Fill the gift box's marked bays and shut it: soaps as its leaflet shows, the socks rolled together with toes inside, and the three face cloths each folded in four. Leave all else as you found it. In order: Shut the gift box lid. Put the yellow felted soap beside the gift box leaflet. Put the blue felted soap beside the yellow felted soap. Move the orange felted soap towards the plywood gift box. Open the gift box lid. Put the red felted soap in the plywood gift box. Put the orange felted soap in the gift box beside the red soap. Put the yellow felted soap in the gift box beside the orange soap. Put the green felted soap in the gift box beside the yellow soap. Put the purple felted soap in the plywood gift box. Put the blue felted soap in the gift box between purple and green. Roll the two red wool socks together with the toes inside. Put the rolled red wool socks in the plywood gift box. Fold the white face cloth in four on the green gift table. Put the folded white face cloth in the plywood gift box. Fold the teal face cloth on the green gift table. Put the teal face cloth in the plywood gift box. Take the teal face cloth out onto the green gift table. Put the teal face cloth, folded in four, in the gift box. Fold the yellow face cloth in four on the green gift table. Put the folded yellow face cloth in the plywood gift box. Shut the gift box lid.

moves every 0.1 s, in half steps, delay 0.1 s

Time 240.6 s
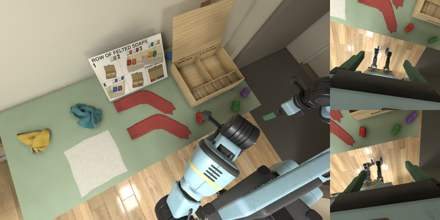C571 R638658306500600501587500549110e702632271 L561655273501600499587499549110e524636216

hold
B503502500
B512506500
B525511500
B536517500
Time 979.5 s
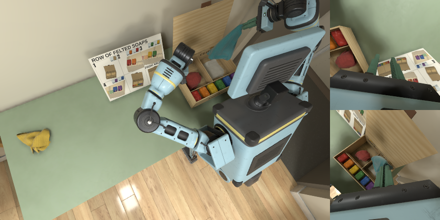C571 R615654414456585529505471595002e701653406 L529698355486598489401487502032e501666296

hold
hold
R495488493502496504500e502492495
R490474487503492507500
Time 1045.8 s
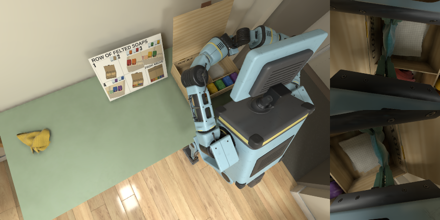C571 R620728430484597521464475590004e705685416 L599730420497597526526526407004e553665346

R514510472497498499500e512498497 L515510474497498499500
R513512475e512498497 L513514475497500499500
R512514477497500499500e510502498 L512514477497500499500
R509514481 L510514483
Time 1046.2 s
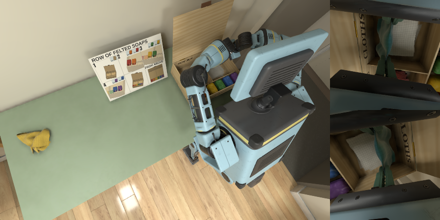C571 R623730424485597519463476590004e708685415 L602732415498597524526524407004e552664345

R506508489 L508508488
R504504494 L504504494
hold
hold
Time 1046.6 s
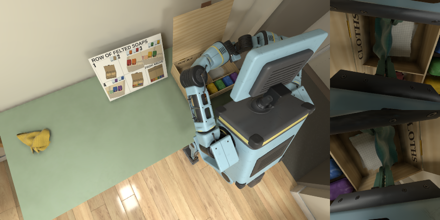C571 R625732421485597518463477590004e710686415 L603734412498597524527523407004e552664345

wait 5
R502500495 L502500495
R506500489497500499500 L506500489497500499500
R509500485 L509500485
R510500483497500499500 L510502483497500499500
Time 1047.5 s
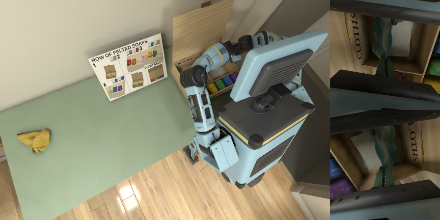C571 R625732420485597518463478590004e710686415 L604734411498597523527523406004e552664345

R509504481497500499500 L510504483497500499500
R510508483497500499500 L510508483497500499500
R507510486497500499500 L508510488497500499500
R503506492 L503508492
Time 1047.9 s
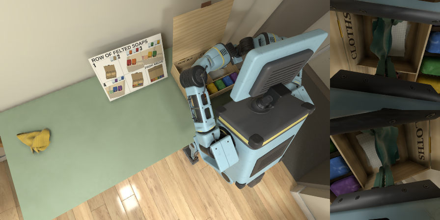C571 R627733416486598516463480591004e712686414 L606735407499598521527521406004e551663345

R501504497
hold
L502500499
hold
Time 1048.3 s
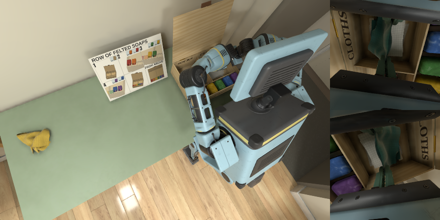C571 R628734415486598515463481591004e712687414 L606736406499598520527520406004e551663345

R502500499
R503504497499498498500 L501506497499500498500
R503512492497498499500 L503512492
R506518489497498499500 L506518489497500499500
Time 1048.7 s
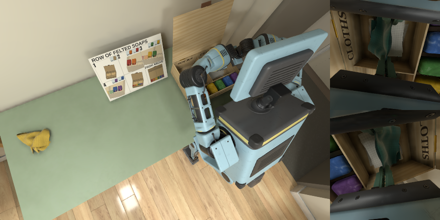C571 R628734415486598515463481591004e712687414 L607736406499598520527520406004e551664345

R508520488497498499500 L508520488496500500500
R506522489495498498500 L507524486495500498500
R506524489495498498500 L507524486495500498500
R504526490494496496500 L506526489495500498500
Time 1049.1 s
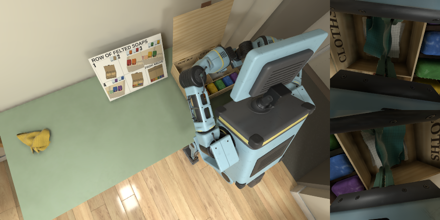C571 R629739413487598512461484591004e713689414 L608741403500598517527517405004e551666346

R505526491492496497500 L506526489493502499500
R504526494492496497500 L505526491492502497500
R505526496494496496500e498506501 L504526494492502497500e505512507
R501526497495496498500e498504501 L502526495495502498500e502510504
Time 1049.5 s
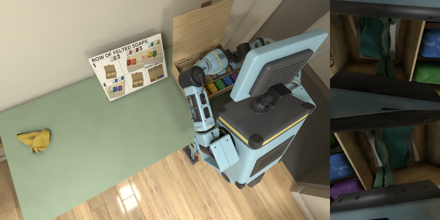C571 R630745411490599506458490590004e713692415 L610746401502599512526511404004e551669347

R501524497495498498500 L502524495495502498500
R501520497495498498500 L503520497
R500514500 L502514499497502499500
L500508500
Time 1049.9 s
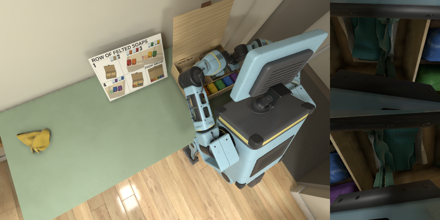C571 R631749410491600503457494590004e712693415 L610751400504600508525507403004e552672348

R500502500
hold
hold
R500500500500500500516 L500500500500500500516
hold
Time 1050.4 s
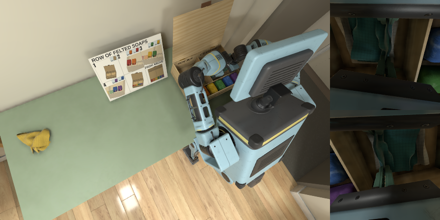C571 R631751410491600502456495590004e712694415 L610753400504600508524506403004e552673348

hold
hold
hold
hold
R502500499 L501498497
